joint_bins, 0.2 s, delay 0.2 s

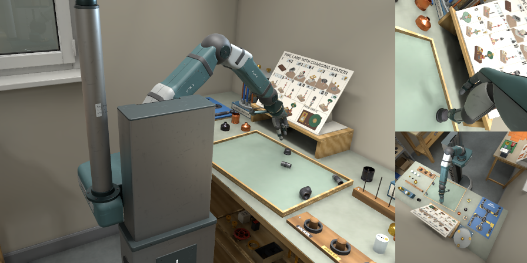R joints 81 45 88 6 -28, 167 -672 88, -26 -18 -95, 52 -86 2, 25, tips 15 19 125, 15 74 125, 7 43 74. Torso joints 664. Base. Camera -893 374 743, 79 -46 -41, -49 -87 3

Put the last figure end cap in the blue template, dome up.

129 128 128 128 127 66 128 128 128 128 128 128 128 128 128 128 128 128 128
